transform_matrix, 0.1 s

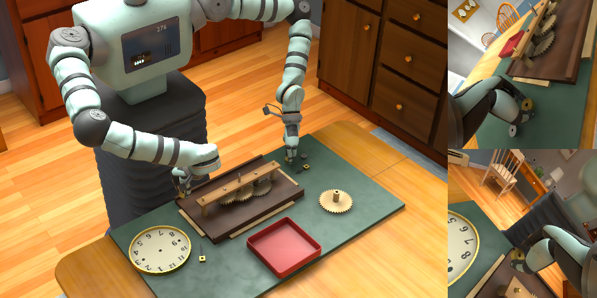R 383 -106 121, 0 0 -100, -100 -9 0, 12, tips 12 22 104, 13 55 105, 6 38 52. L 376 294 35, 0 0 -100, -86 51 0, 11, tips 13 -23 104, 13 -56 105, 6 -38 53. Base. Camera 1453 -682 1264, -64 43 -63, 58 81 -3
right matrix: 0.085 -0.996 0.002 0.383 -0.996 -0.085 0.000 -0.106 0.000 -0.002 -1.000 0.121; gripper: 0.012; thumb: 0.012 0.022 0.104; index: 0.013 0.055 0.105; middle: 0.006 0.038 0.052
left matrix: -0.507 -0.862 -0.001 0.376 -0.862 0.507 -0.003 0.294 0.003 -0.001 -1.000 0.035; gripper: 0.011; thumb: 0.013 -0.023 0.104; index: 0.013 -0.056 0.105; middle: 0.006 -0.038 0.053
base: 0.000 0.000 0.000

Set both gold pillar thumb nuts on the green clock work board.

right matrix: -0.294 -0.956 -0.001 0.375 -0.956 0.294 0.002 -0.117 -0.001 0.002 -1.000 0.113; gripper: 0.000; thumb: 0.014 0.035 0.101; index: 0.015 0.043 0.102
left matrix: -0.505 -0.863 -0.001 0.376 -0.863 0.505 -0.001 0.294 0.001 0.000 -1.000 0.030; gripper: 0.000; thumb: 0.014 -0.033 0.102; index: 0.015 -0.046 0.102; middle: 0.006 -0.037 0.053
